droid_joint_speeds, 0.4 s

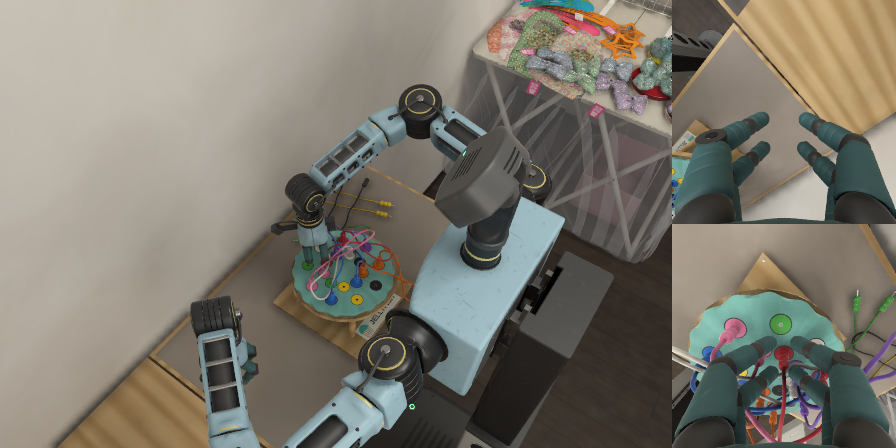R joints 97 17 -109 94 -81 78 -59, 433 -30 161, -6 -6 -100, 68 -74 1, 13, tips 19 -15 131, 19 14 131, -19 13 130, -19 -14 130. L joints 75 88 -73 128 -89 92 87, 363 338 230, 0 0 -100, 68 73 0, 30, tips 18 23 131, 19 -23 131, -19 -23 131, -19 23 131. Torso joints 753. Base. Camera -99 628 1360, 36 -50 -79, -81 -59 0

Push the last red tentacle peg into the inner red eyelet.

[0.05, -0.05, 0.09, -0.13, 0.07, 0.05, -0.07, 0.87, 0.000, 0.000, 0.000, 0.000, 0.000, 0.000, 0.000, 0.005, 0.001, 0.000, -0.005, 0.003, 0.00, 0.00, 0.00, 0.00, 0.00, 0.00, 0.00, 0.73, 0.000, 0.000, 0.000, 0.000, 0.000, 0.000, 0.000, 0.000, 0.000, 0.000, 0.000, 0.000, 0.000, 0.000, 0.000, 0.000]
